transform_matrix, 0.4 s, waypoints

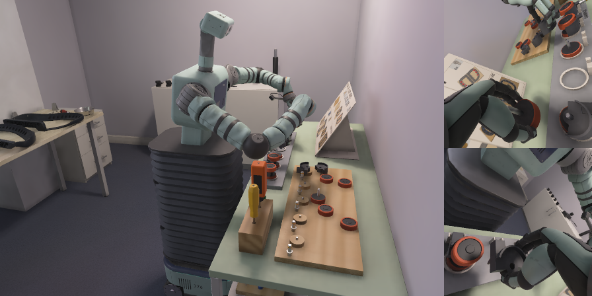R 399 -31 122, 0 0 -100, -70 71 0, 34, tips 12 14 104, 21 61 105, 5 61 105. L 416 217 116, 0 0 -100, -74 67 0, 43, tips 13 -10 104, 20 -66 105, 5 -66 106. Base. Camera 542 -1339 661, -29 87 -40, 96 29 -5
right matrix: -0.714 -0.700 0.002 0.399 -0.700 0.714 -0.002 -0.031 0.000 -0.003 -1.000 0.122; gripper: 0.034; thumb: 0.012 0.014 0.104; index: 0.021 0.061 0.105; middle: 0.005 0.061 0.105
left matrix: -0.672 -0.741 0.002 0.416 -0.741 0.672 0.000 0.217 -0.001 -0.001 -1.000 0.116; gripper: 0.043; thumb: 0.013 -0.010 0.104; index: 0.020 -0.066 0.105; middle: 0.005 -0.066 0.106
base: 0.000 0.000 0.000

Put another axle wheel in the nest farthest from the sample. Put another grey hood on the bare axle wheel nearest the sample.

right matrix: -0.679 -0.734 -0.006 0.355 -0.734 0.679 0.006 0.015 0.000 0.009 -1.000 0.100; gripper: 0.019; thumb: 0.014 0.035 0.099; index: 0.019 0.049 0.102; middle: 0.005 0.051 0.102
left matrix: -0.701 -0.713 -0.004 0.365 -0.713 0.701 -0.001 0.293 0.004 0.002 -1.000 0.092; gripper: 0.028; thumb: 0.014 -0.032 0.100; index: 0.019 -0.056 0.103; middle: 0.005 -0.055 0.103
